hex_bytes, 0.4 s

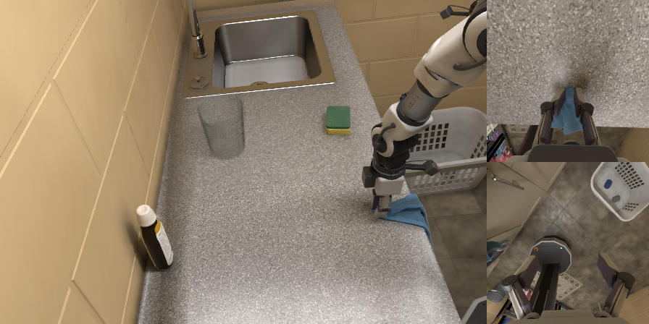R 559 705 1073, 0 100 0, 70 0 72, 96. L 222 786 633, -3 100 0, -1 0 100, 21. Camera 803, -8 69 72, 99 11 0

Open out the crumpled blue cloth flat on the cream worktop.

800800800800800800000800800800800800800C98
